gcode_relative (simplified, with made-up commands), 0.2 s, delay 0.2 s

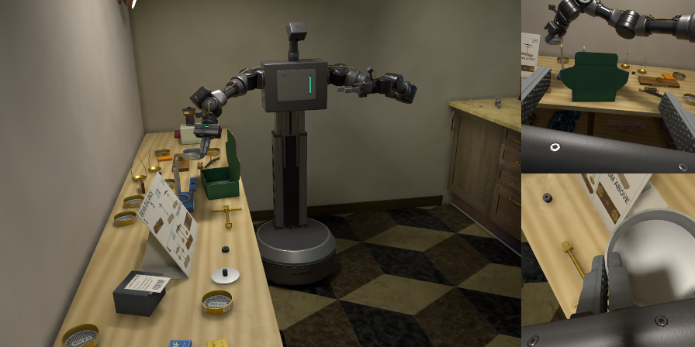R 762 -519 1080, 61 -24 -76, -36 -93 0, 4. L 453 170 1251, 1 -100 -7, -99 -1 -13, 110. Base. Camera 2578 -471 1637, -93 10 -35, 12 99 -3

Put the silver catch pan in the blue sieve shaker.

T1 G91 G1 X-17.0 Y-3.6 Z-40.0 A0.1 B0.0 C-2.4 S0.0
